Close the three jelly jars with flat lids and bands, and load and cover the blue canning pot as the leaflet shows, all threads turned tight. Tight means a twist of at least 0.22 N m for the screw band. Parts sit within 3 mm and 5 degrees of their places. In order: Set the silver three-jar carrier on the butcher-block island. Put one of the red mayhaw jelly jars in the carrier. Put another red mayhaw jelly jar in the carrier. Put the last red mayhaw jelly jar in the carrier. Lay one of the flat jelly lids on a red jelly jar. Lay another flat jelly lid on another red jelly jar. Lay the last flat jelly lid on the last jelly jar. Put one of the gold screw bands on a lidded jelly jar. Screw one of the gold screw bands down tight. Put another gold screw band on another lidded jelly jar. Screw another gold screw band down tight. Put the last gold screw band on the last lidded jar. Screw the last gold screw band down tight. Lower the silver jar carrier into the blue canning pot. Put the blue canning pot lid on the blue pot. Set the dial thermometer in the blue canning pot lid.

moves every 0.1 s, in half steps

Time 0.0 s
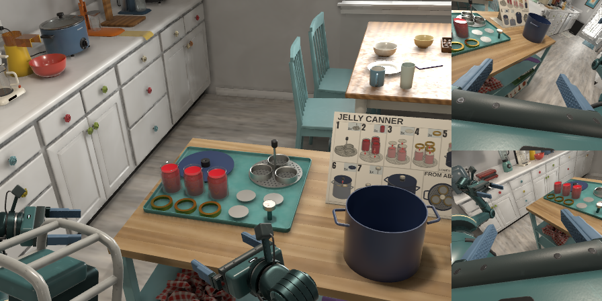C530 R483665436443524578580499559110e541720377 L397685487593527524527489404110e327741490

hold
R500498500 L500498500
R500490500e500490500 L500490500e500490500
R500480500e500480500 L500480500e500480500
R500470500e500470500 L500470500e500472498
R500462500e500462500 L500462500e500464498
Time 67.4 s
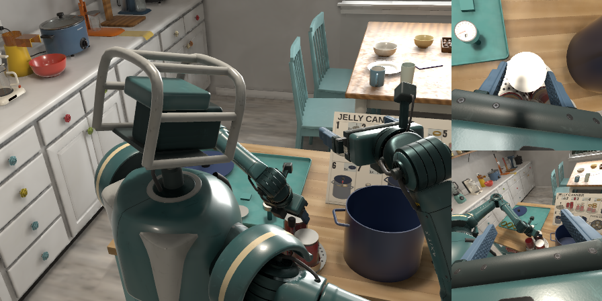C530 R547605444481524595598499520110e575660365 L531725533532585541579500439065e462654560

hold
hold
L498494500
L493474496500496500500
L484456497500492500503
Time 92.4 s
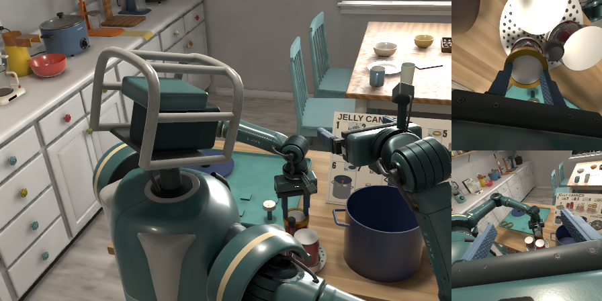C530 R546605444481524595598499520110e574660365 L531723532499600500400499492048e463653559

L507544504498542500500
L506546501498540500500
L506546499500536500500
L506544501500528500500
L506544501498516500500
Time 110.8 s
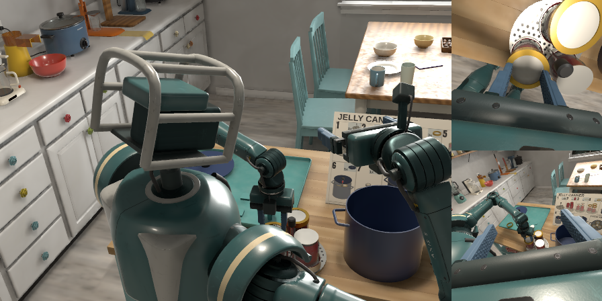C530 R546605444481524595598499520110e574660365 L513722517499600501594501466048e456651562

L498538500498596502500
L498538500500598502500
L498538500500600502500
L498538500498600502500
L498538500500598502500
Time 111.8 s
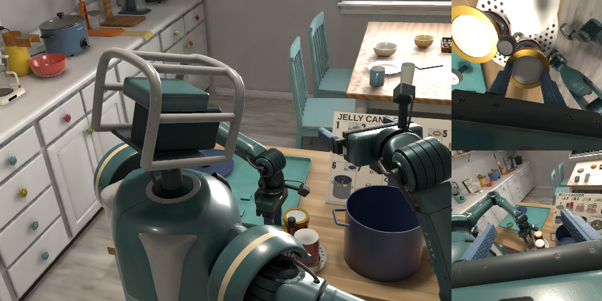C530 R546605444481524595598499520110e574660365 L514723517500600500446500416048e456650562

L496540499502598502500
L496540499502598502500
L494538499500600502500
L494538499500598502500
L494538499500598502500
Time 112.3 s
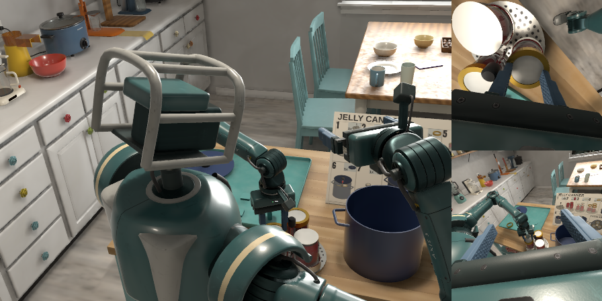C530 R547605444481524595598499520110e574660365 L514723517500600500401500490048e457650562

L494540499500596502500
L494540499500596502500
L496540501500580502500
L500540502500556502500
L502540502500544502500
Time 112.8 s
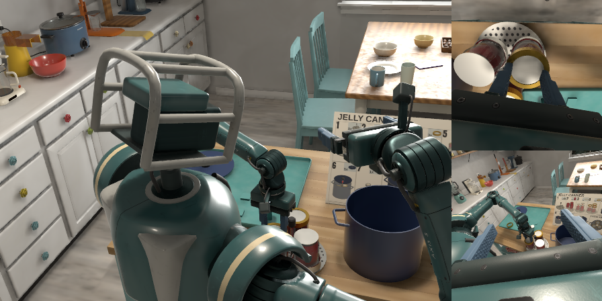C530 R546605444481524595598499520110e574660365 L514723517500600501416500555048e457649561

L502540502500542502500
L502540502500540502500
L500540500500536502500
L500540500500526502500
L500540502498516502500
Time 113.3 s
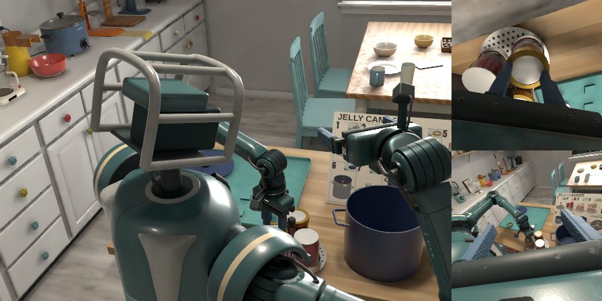C530 R546605444481524595598499520110e574660365 L514723517500600500434500575048e457649561

L502540502500512502500
L502538500500510502500
L502540500500508500500
L502540500500508500500
hold
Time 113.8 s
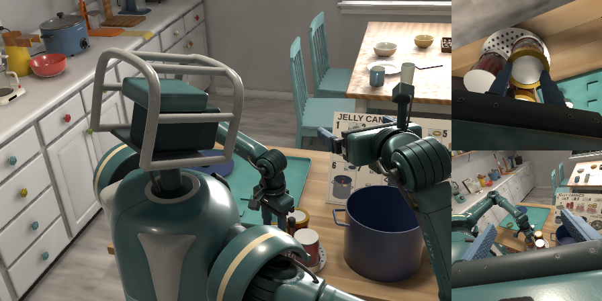C530 R546605444481524595598499520110e574660365 L514723517500600500438499578048e457649561

L502540500498506502500
hold
hold
L500496500
L496488499
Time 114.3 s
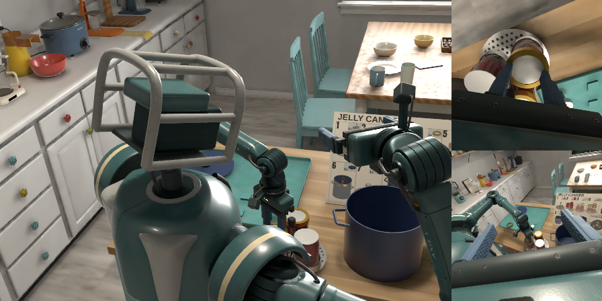C530 R547605444481524595598499520110e574660365 L514722517499600500439499579048e457649561

L491472502500498498500
L479456510500490498500
L461462530500480500500
L444484551500472500536
L435500564500466500500
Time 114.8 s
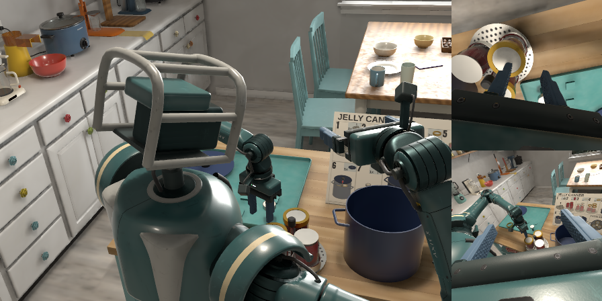C530 R547605444481524595598499520110e574660365 L504715525500600500426500568054e445645564

L433508565500464500500
L433514565500466500500
L432518567500466502500e403508495
L432520567500464502500e408508488
L434522565500464500500e414512483
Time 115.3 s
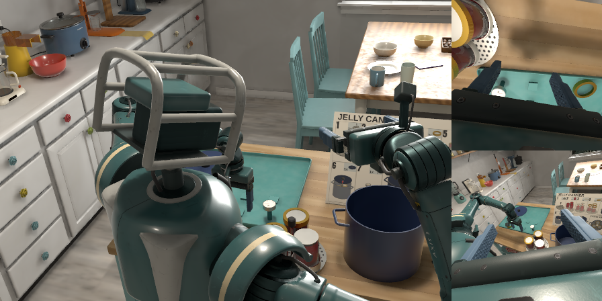C530 R547605444481524595598499520110e574660365 L486719543499600499408500540084e418648564

L434524565502464500500
L436524566502464500500
L436526566500466500500
L436528566500466500500
L434528565500464500500
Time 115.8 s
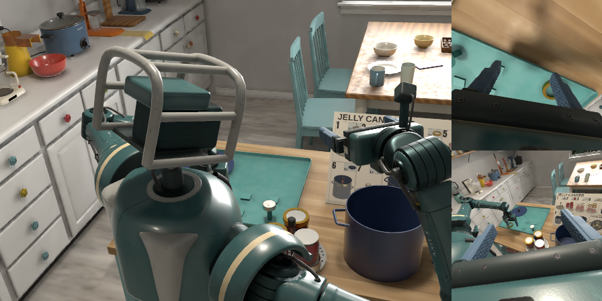C530 R547605444481524595598499520110e574660365 L469726560500600499400500507084e398652557

L434528565500464500500
L434530565502464502500
L437532564502466502500
L439532564500466500500
L442530559500466500500
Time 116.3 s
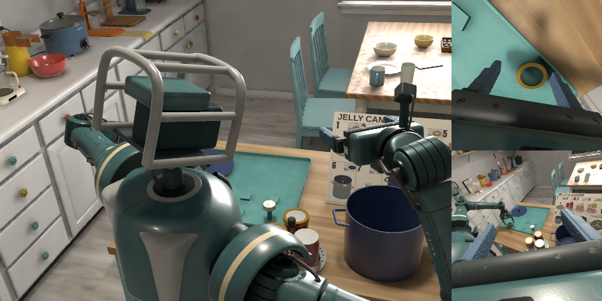C530 R547605444481524595598499520110e574660365 L452734578500600499403499474084e387653551

L450530549502472500500
L463526537502480500500
L481514520500488500500
L494504507
hold
hold
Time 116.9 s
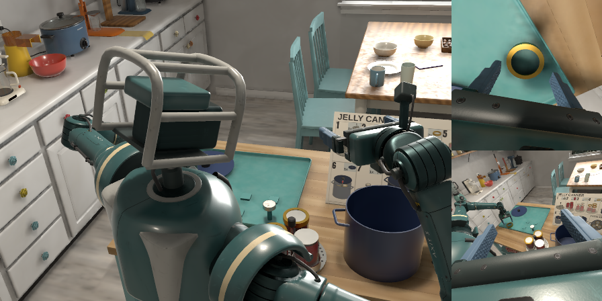C530 R547605444481524595598499520110e574660365 L445738584500600499408499462084e386653549

L502518500
L504536501
L504540501
L502538500
L500530500
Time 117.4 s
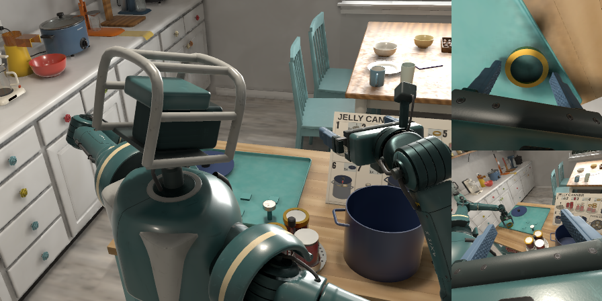C530 R547605444481524595598499520110e574660365 L445746585500600499408499462084e389654552

L500520500
L500510500
hold
hold
L500500500502500500477
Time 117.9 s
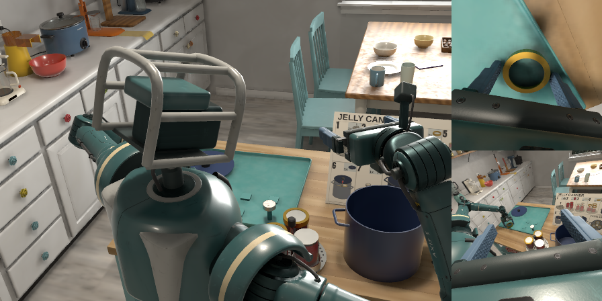C530 R547605444481524595598499520110e574660365 L446749584500600499408499462084e390654553

hold
L500500500500500500500
hold
hold
hold
L500478500
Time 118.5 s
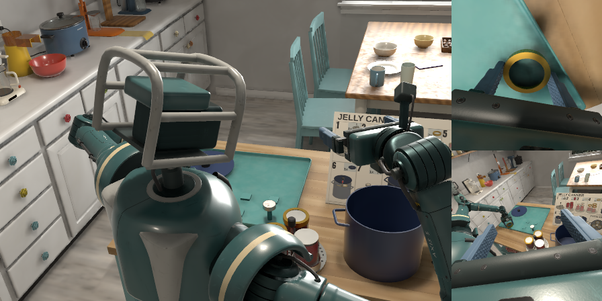C530 R547605444481524595598499520110e574660365 L446749584500600500408500462073e390654553

L503454497500496500500
L522442482500486500500
L540442466500476500500
L557444453500472500500
L567450445498470500500
